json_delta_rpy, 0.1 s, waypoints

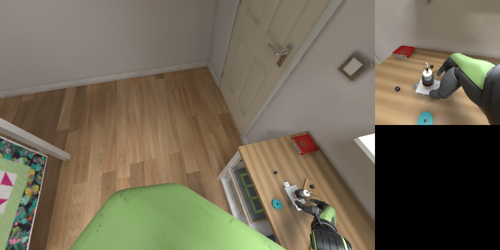R 398 -363 86, 40 30 -87, 60 -80 0, 32, tips 15 14 125, 15 79 126, 6 44 74, -10 40 66. Base. Camera 109 34 789, 44 26 -86, 51 -86 0

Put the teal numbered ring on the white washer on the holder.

{"arm": {"position": {"x": -41.0, "y": 33.8, "z": -17.8}, "rotation": {"roll": -4.8, "pitch": 6.4, "yaw": 8.6}, "grip": 0.34, "thumb": {"thumb_x": 0.1, "thumb_y": -0.3, "thumb_z": 0.0}, "index": {"index_x": 0.0, "index_y": 0.3, "index_z": 0.0}, "middle": {"middle_x": 0.0, "middle_y": 0.0, "middle_z": 0.1}, "ring": {"ring_x": 0.1, "ring_y": 0.0, "ring_z": -0.7}}, "base": {"forward": -0.3, "left": 0.0, "turn_left": 0.0}}
